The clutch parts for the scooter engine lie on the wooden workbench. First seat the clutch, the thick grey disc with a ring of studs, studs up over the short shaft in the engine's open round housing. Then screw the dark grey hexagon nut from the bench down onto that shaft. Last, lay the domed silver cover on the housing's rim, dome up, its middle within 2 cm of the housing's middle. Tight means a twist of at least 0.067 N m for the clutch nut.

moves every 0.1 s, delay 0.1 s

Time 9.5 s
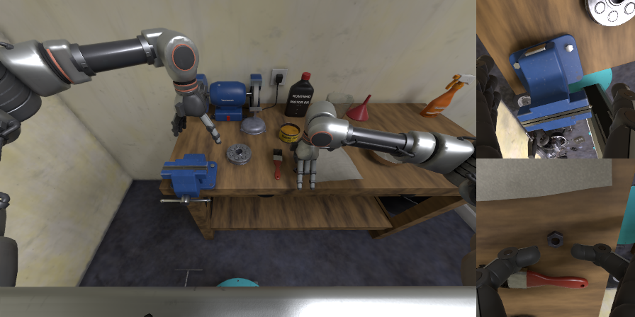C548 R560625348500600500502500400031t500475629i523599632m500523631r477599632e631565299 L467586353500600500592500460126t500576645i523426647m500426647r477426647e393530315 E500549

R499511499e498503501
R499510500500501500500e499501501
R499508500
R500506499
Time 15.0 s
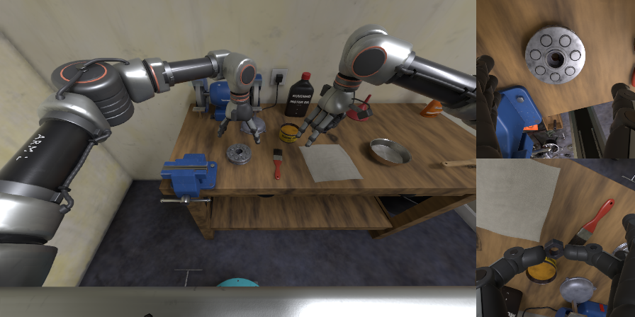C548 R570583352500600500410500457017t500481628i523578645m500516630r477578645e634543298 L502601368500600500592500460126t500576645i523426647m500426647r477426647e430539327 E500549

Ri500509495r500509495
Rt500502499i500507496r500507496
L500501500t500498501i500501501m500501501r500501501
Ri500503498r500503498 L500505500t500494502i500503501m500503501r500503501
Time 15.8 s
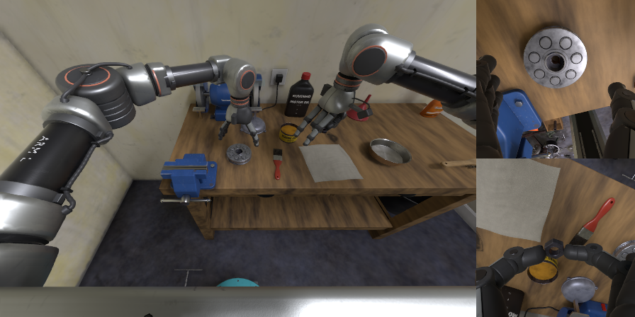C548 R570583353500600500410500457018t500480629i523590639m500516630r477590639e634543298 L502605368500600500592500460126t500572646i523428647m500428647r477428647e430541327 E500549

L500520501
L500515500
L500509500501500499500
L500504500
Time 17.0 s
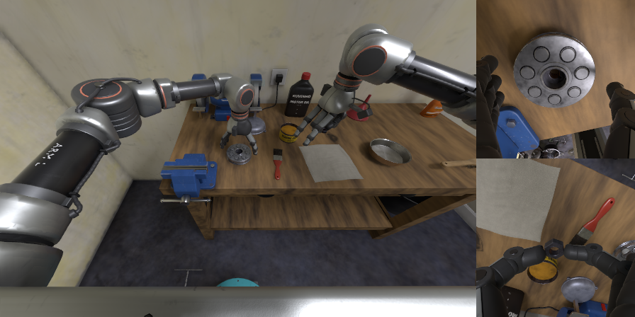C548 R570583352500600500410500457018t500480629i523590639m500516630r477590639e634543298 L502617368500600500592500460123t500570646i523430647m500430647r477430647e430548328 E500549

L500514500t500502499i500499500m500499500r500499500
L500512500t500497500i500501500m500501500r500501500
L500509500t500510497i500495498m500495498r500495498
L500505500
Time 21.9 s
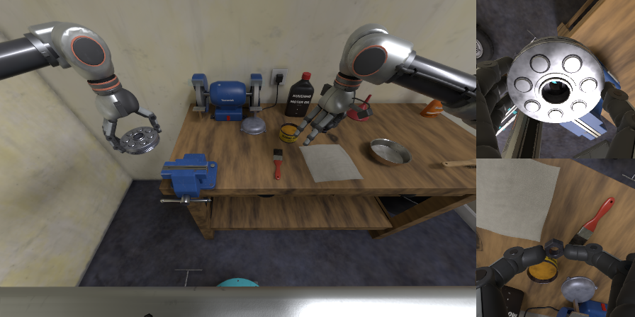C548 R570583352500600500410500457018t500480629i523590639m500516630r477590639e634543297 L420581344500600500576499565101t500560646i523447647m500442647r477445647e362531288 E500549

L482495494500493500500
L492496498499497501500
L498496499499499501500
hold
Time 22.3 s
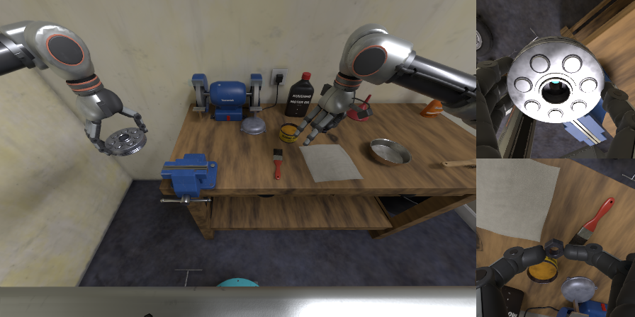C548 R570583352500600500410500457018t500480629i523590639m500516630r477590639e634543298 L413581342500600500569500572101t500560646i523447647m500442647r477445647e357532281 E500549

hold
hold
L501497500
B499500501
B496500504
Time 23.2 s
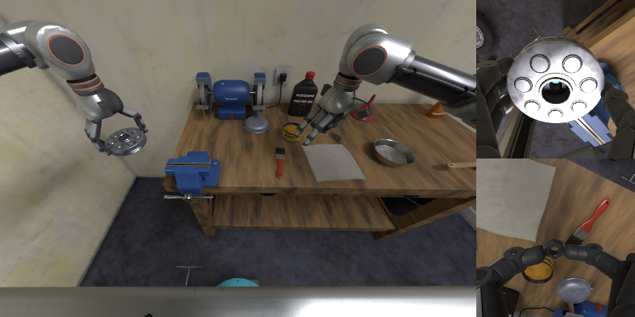C549 R570583352500600499410500457018t500480629i523590639m500516630r477590639e634543297 L413581342500600499569501572101t500560646i523447647m500442647r477445647e357532281 E500549

B472501529
B467501534
B463503538
B459505542
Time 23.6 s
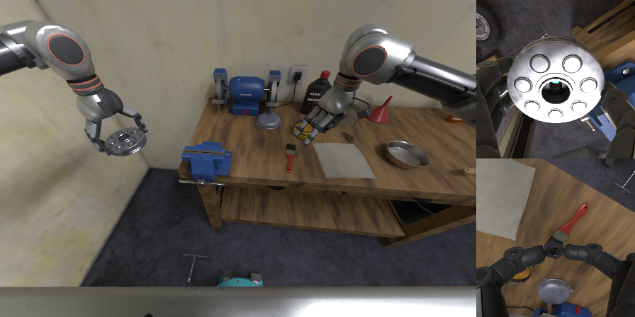C549 R570583352500600499410500457018t500480629i523590639m500516630r477590639e634543297 L413581342500600499569500572101t500560646i523447647m500442647r477445647e357532281 E500549

B455507546
B450509549
B446511552
B443515555
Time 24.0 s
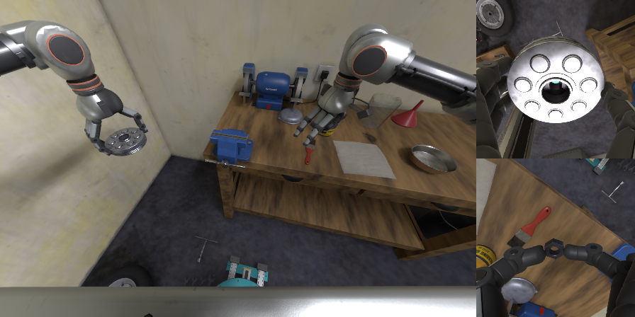C549 R570583352500600499410500457018t500480629i523590639m500516630r477590639e634543297 L413581342500600500569500572101t500560646i523447647m500442647r477445647e357532281 E500549

R500498497501500500500 B441518557
B438521559
B437526561
B436529563
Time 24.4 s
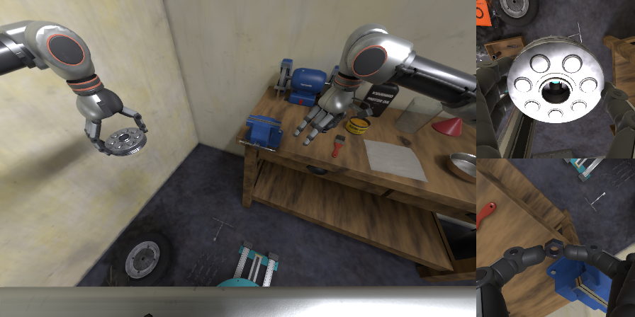C549 R570583352500600500410500457018t500480629i523590639m500516630r477590639e634543297 L413581342500600500569500572101t500560646i523447647m500442647r477445647e357532281 E500549

B436532564
B438537564
R501500499 B439540564
B441542564
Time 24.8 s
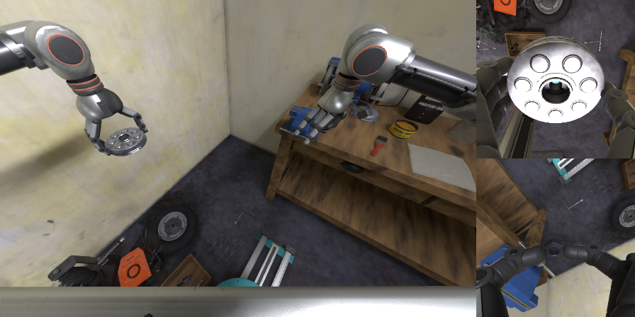C548 R570583352500600500410500457018t500480629i523590639m500516630r477590639e629543298 L413580342500600500569500572101t500560646i523447647m500442647r477445647e353532275 E500549

B444544564
B447546563
B451548561
B456548559
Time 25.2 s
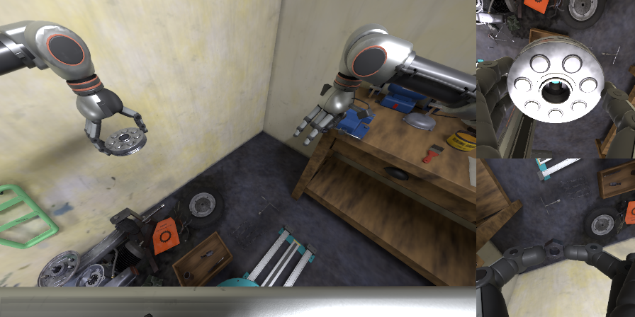C548 R570583352500600500410500457018t500480629i523590639m500516630r477590639e634543298 L413581342500600500569500572101t500560646i523447647m500442647r477445647e357532282 E500549

B460547557
B464546554
B469545551
B473542548
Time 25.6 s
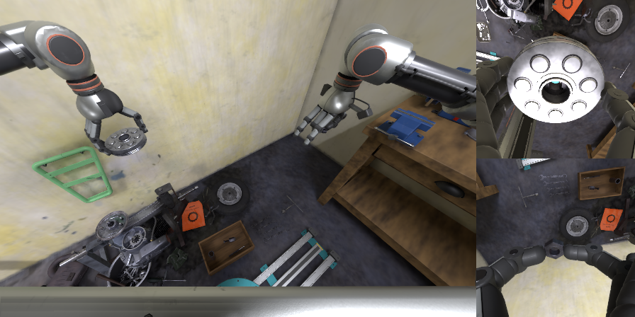C548 R570583352500600500410500457018t500480629i523590639m500516630r477590639e634543297 L413581342500600500569500572101t500560646i523447647m500442647r477445647e357532281 E500549

B476539545
B480537541
B484533537
B487529532
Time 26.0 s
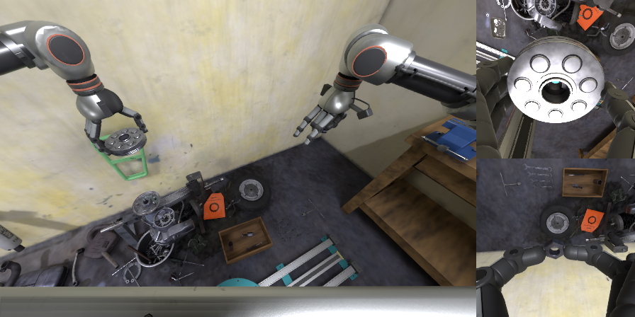C548 R570583352500600500410500457018t500480629i523590639m500516630r477590639e634543298 L413581342500600500569500572101t500560646i523447647m500442647r477445647e357532282 E500549

B489525528
B491521523
B494516519
B496512514
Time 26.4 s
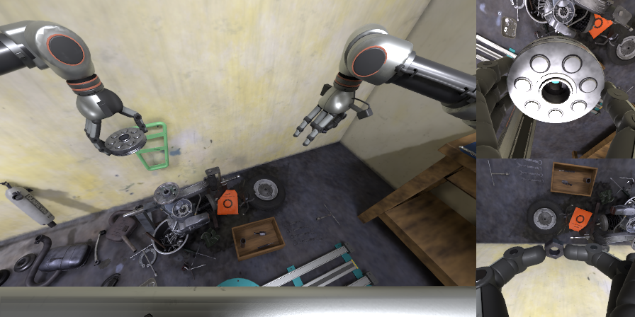C548 R570583352501600500410501457018t500480629i523590639m500516630r477590639e634543298 L413581342500600500569500572101t500560646i523447647m500442647r477445647e357532282 E500549

B497508509
hold
hold
hold
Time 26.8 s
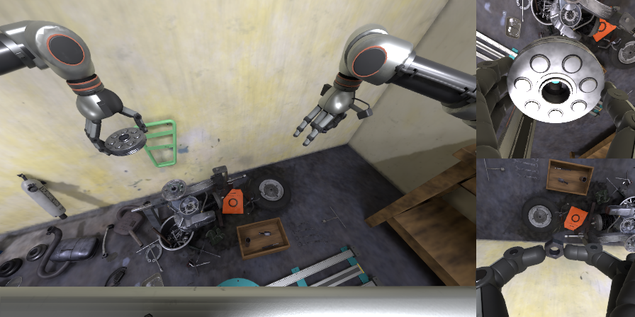C548 R570583352501600500410501457018t500480629i523590639m500516630r477590639e634543297 L413581342500600500569500572101t500560646i523447647m500442647r477445647e357532282 E500549

hold
hold
hold
hold
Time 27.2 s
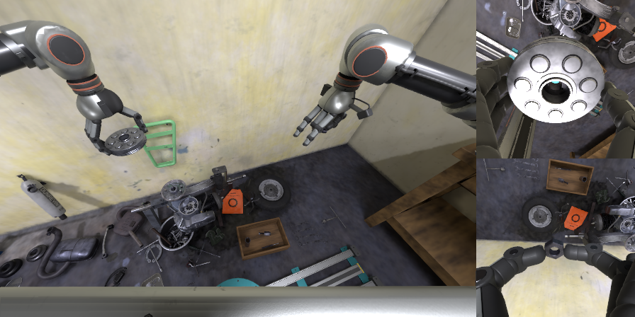C548 R570583352500600500410500457018t500480629i523590639m500516630r477590639e634543297 L413580342500600500569500572101t500560646i523447647m500442647r477445647e357532281 E500549

hold
hold
hold
R500503499e500503500 L500500499e500502500
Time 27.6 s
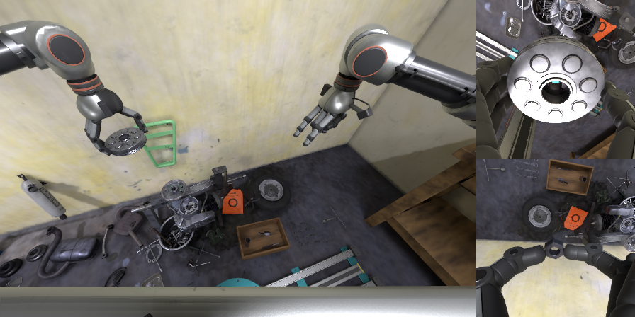C548 R570583352500600500410500457018t500480629i523590639m500516630r477590639e634543297 L413580342500600500569500572101t500560646i523447647m500442647r477445647e357532282 E500549

R500507499e500508500 L500504499e500507500
R501512499e500512500 L501509499e500512500
R501515500e500516500 L501512500e501515500
R501519500e500519500 L501515500e501518500
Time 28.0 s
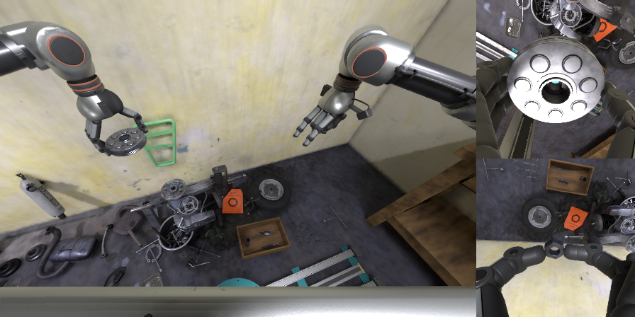C548 R570584352500600500410500457018t500480629i523590639m500516630r477590639e634544297 L413581342500600500569500572101t500560646i523447647m500442647r477445647e357533282 E500549

R500522499e500522500 L500519499m500523501e500521500
R500525499e500523500 L500522499e500521500
R500525500e500523500 L500523499e500522500
R501523500t500503498i500501500m500498500r500501500e500523500 L501521499e500522500
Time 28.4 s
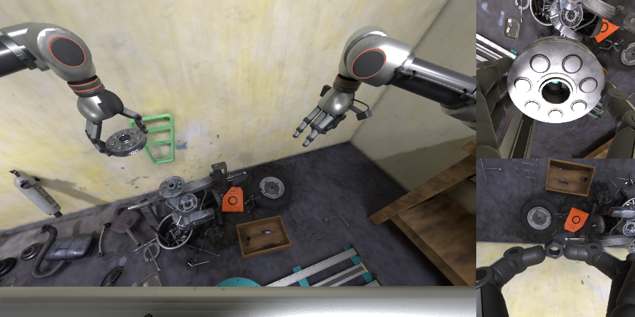C548 R570584352500600500410500457018t500480629i523590639m500516630r477590639e634544297 L413582342500600500569500572101t500560646i523447647m500442647r477445647e357533282 E500549

R501521499e500522500 L501518500e500521500
R501520499e500521500 L500516500e500520500
R500520499e500520500 L500517499e500519500
R500519499t500502499i500501499m500496498r500501499e500519500 L500516499e500518500
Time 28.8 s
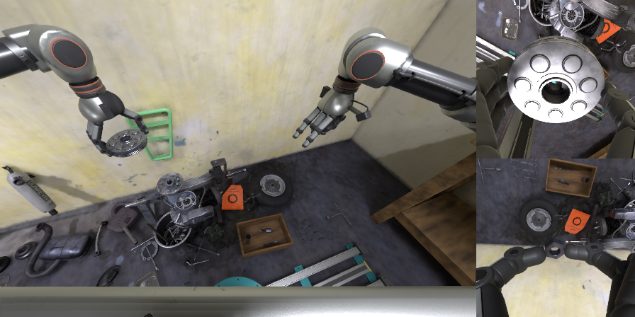C548 R570585352500600500410500457018t500481628i523591638m500516631r477591638e634544297 L413582342500600500569500572101t500560646i523447647m500442647r477445647e357533282 E500549

R500519499e500519500 L501515499e500518500
R501518500e500519500 L501515499e500518500
R501518500i500499500r500499500e500518500 L501515499e500517500
R500517499e500517500 L500514500e500516500
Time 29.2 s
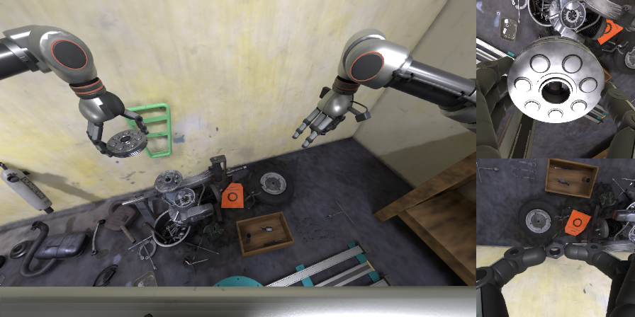C548 R570585352500600500410500457018t500481628i523592638m500516631r477592638e634544297 L413582342500600500569500572101t500560646i523447647m500442647r477445647e357533282 E500549

R500516499e500516500 L500512500e501515500
R500518499e500518500 L500515499e500518500
R501517499e500518500 L501515499e500517500
R501517500e500517500 L501514499e500516500
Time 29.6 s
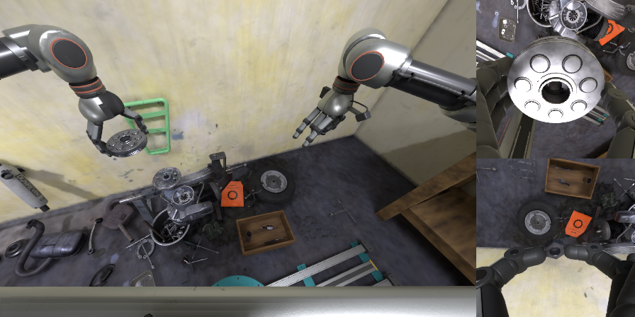C548 R570585352500600500410500457018t500481628i523590638m500516631r477590638e634544297 L413582342500600500569500572101t500560646i523447647m500442647r477445647e357533282 E500549

R500516500e500517500 L500512499e501516500
R500518499e500519500 L500515499e500518500
R500517499e500518500 L500514500e501517500
R501520500e500519500 L500517500e501518500
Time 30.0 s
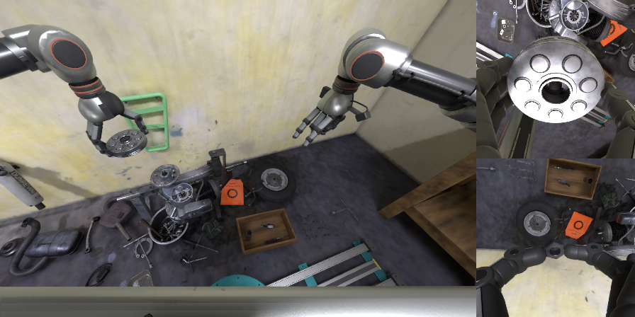C548 R570585352500600500410500457018t500481628i523590638m500516631r477590638e634544297 L413582342500600500569500572101t500560646i523447647m500442647r477445647e357533282 E500549

R501521500e500521500 L501518499e500520500
R500518499e500519500 L501515499e500519500
R500518499e500519500 L500515500e500518500
R500519499e500519500 L500516500e500518500
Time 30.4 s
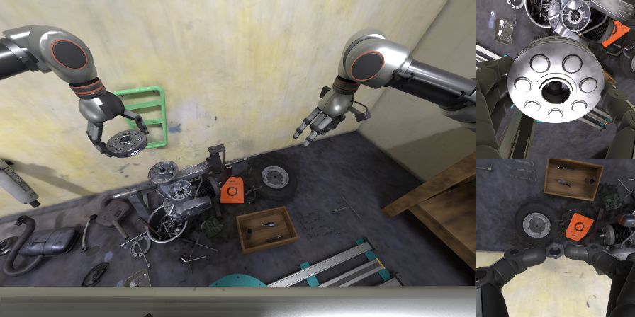C548 R570585352500600500410500457018t500481628i523590638m500516631r477590638e634544297 L413582342500600500569500572101t500560646i523447647m500442647r477445647e357533281 E500549

R501518500e500518500 L501515499e500517500
R501516500t500501500m500495497e500517500 L501513499e501516500
R500519499e500519500 L500516499e501518500
R500521499e500521500 L500517500e500520500
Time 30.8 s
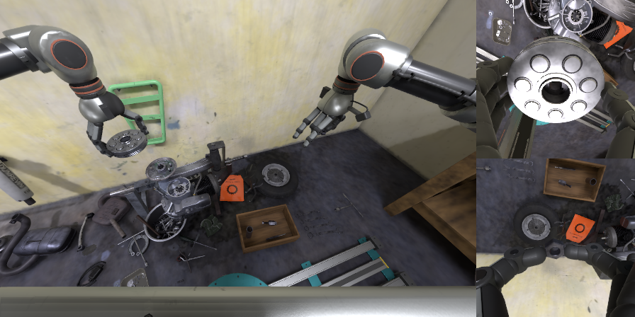C548 R570585352500600500410500457018t500481628i523590638m500516631r477590638e634544297 L413582342500600500569500572101t500560646i523447647m500442647r477445647e357533282 E500549

R500518500e500520500 L500515500e500519500
R501514500e499517500 L501511499e501517500
R501510499e499513500 L501507499e501513500
R500506499e500508500 L500503500e500508500
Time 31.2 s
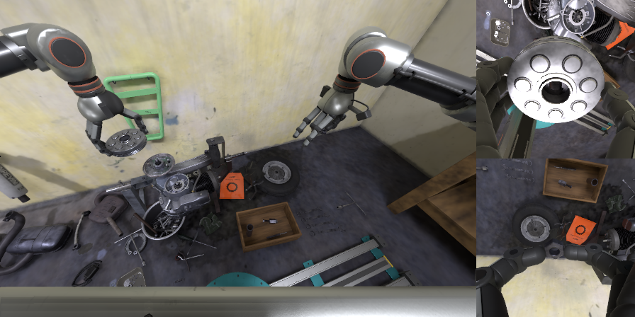C548 R570584352500600500410500457018t500480629i523590638m500516630r477590638e634545297 L413582342500600500569500572101t500560646i523447647m500442647r477445647e357534281 E500549

Le500504501
hold
hold
L497504498
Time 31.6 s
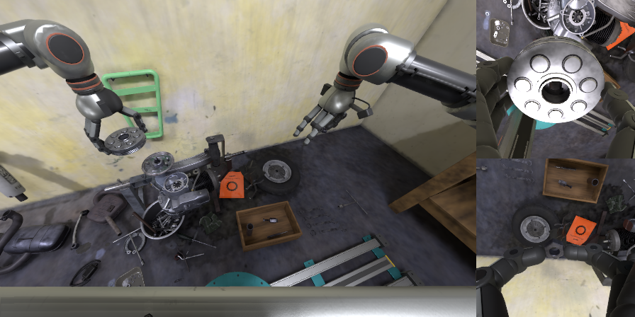C548 R570583352500600500410500457018t500480629i523590638m500516630r477590638e634543298 L413580342500600500569500572101t500560646i523447647m500442647r477445647e357533282 E500549

L493512497
L486523496500499500500
L480532495e489513485
L477538494500499500500e488514482
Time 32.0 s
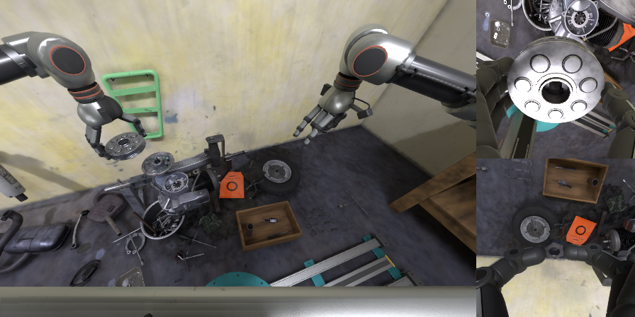C548 R570583352500600500410500457018t500480629i523590638m500516630r477590638e634543297 L409587341500600500569500572101t500560646i523447647m500442647r477445647e355536279 E500549

L476540493500499500500e489515482
L475541493500499500500
L475541493
L475541493500499500500
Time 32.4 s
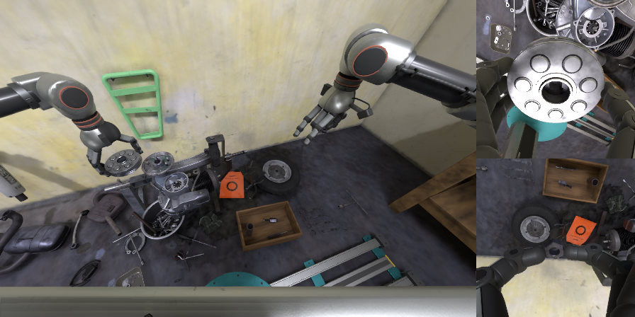C548 R570583352500600500410500457018t500480629i523590638m500516630r477590638e634543297 L399605339500600499568500573101t500560646i523447647m500442647r477445647e350543272 E500549

L475540493
L477538494501499500500
L479535494
L484525495500499500500
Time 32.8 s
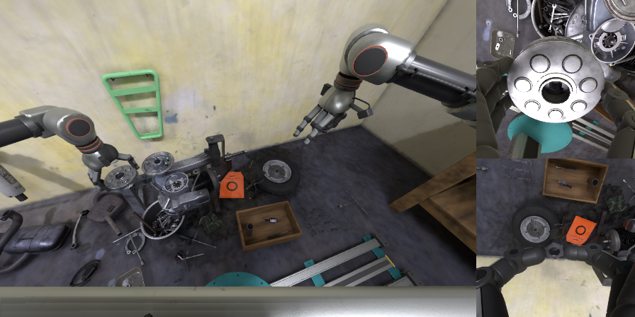C548 R570583352500600500410500457018t500480629i523590638m500516630r477590638e634543297 L388625336500600500567500574101t500560646i523447647m500442647r477445647e347550266 E500549

L490514497
L496504499
hold
hold
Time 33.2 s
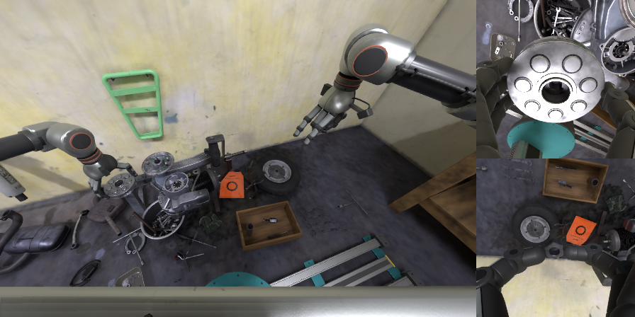C548 R570583352500600500410500457018t500480629i523590638m500516630r477590638e634543297 L383634335501600499566500575101t500560646i523447647m500442647r477445647e346552264 E500549

L500497500
hold
L504498502
L510500506
L518505514e508498523
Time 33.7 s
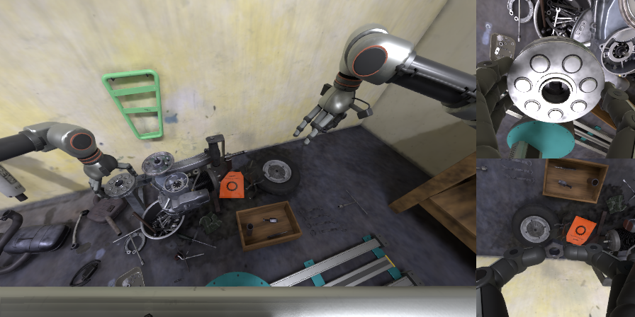C548 R570583352500600500410500457018t500480629i523590638m500516630r477590638e634543298 L383634335500600500566500575101t500560646i523447647m500442647r477445647e347552264 E500549

L527510522e513499534
L534513526e518501541
L536514527501500501500e523503542
L537513528e526505542
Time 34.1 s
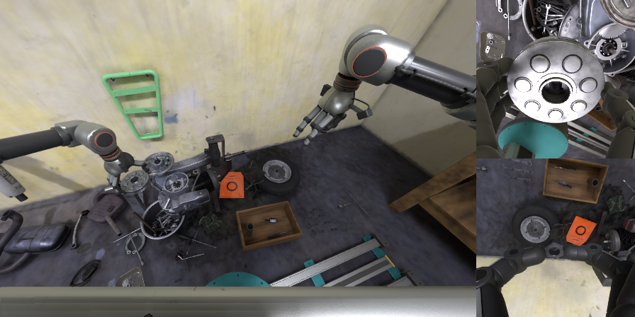C548 R570583352500600500410500457018t500480629i523590638m500516630r477590638e634543297 L394640344500600499566500575101t500560646i523447647m500442647r477445647e352552278 E500549

L537513529e527507539
L536514528e529509537
L536514528e531510535
L530516524e528512528
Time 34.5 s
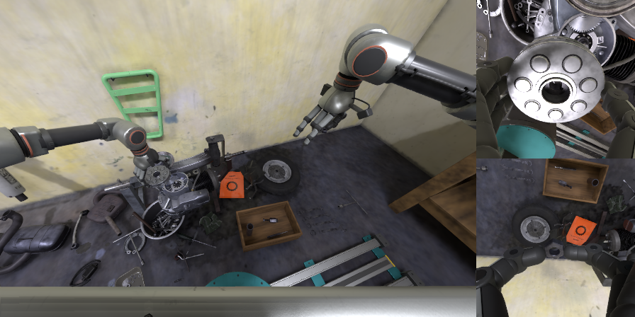C548 R570583352500600500410500457018t500480629i523590638m500516630r477590638e634543297 L410647356499600500566501575101t500560646i523447647m500442647r477445647e364555296 E500549

L520519519e523514521
L509523514e517515514
L500526509e510516506
L494526506e507516503
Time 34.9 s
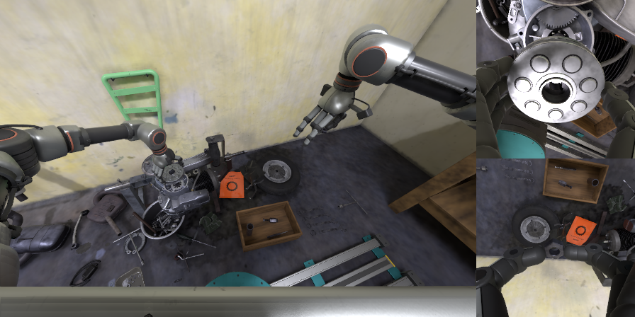C548 R570583352500600500410500457018t500480629i523590638m500516630r477590638e634543297 L420657365499600499566501575101t500560646i523447647m500442647r477445647e375562306 E500549

L492524505e507515504
L493519505e505513502
L494513505e504510501
L494508504e503506501
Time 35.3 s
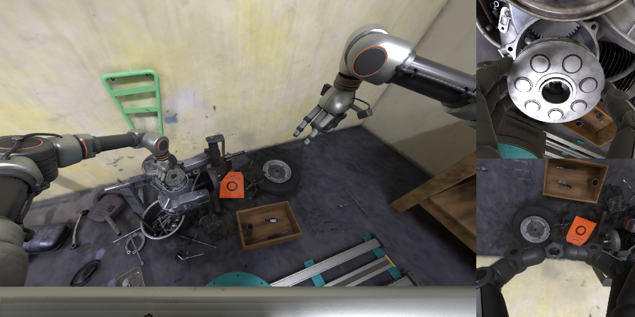C548 R570583352500600500410500457018t500480629i523590638m500516630r477590638e634543297 L417668368499600500566501575101t500560646i523447647m500442647r477445647e379569307 E500549

L495503503e501503500
L497500501e500502500
Le501500501
L500497500
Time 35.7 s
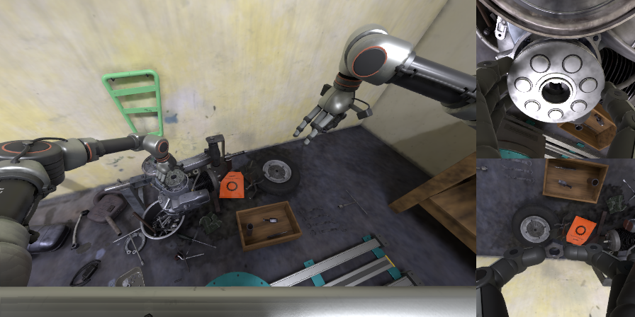C548 R570583352500600500410500457018t500480629i523590638m500516630r477590638e634543297 L415673369500600500566500575101t500560646i523447647m500442647r477445647e380572307 E500549

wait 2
L500497500
L500499500
Rm500497499 L500501499
L500502499
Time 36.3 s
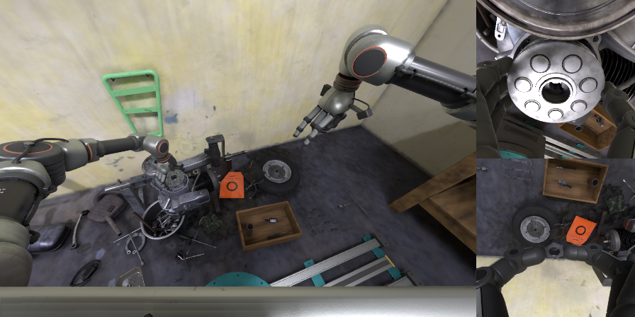C548 R570583352500600500410500457018t500480629i523590638m500516630r477590638e634543297 L415674369499600500566500575101t500560646i523447647m500442647r477445647e380573307 E500549

L500501500
L500501500
L501501500
L501501500
